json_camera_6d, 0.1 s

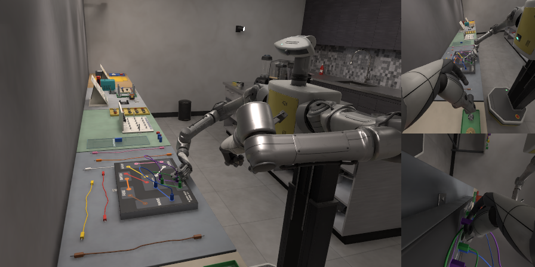R -124 233 1520, -57 68 -47, 75 19 -63, 1, tips 18 38 121, 19 63 122, 7 47 73, -11 45 65. L 128 95 846, 32 77 55, 61 28 -74, 15, tips 16 -29 122, 18 -73 123, 7 -47 80, -11 -43 71. Base. Camera 759, 4 -95 -32
{"right": {"position": [-0.124, 0.233, 1.520], "rotation": [0.335, 0.709, 0.621, 0.754, 0.194, -0.628], "gripper": 0.001, "thumb": [0.018, 0.038, 0.121], "index": [0.019, 0.063, 0.122], "middle": [0.007, 0.047, 0.073], "ring": [-0.011, 0.045, 0.065]}, "left": {"position": [0.128, 0.095, 0.846], "rotation": [0.724, -0.573, 0.384, 0.613, 0.278, -0.740], "gripper": 0.015, "thumb": [0.016, -0.029, 0.122], "index": [0.018, -0.073, 0.123], "middle": [0.007, -0.047, 0.080], "ring": [-0.011, -0.043, 0.071]}, "base": [0.000, 0.000, 0.000]}

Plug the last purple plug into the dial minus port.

{"right": {"position": [-0.124, 0.234, 1.520], "rotation": [0.336, 0.708, 0.621, 0.753, 0.193, -0.629], "gripper": 0.022, "thumb": [0.015, 0.023, 0.122], "index": [0.016, 0.078, 0.123], "middle": [0.006, 0.047, 0.080], "ring": [-0.011, 0.044, 0.071]}, "left": {"position": [0.127, 0.095, 0.846], "rotation": [0.723, -0.574, 0.384, 0.613, 0.277, -0.740], "gripper": 0.015, "thumb": [0.017, -0.029, 0.122], "index": [0.018, -0.073, 0.123], "middle": [0.007, -0.047, 0.080], "ring": [-0.011, -0.043, 0.070]}, "base": [0.000, 0.000, 0.000]}
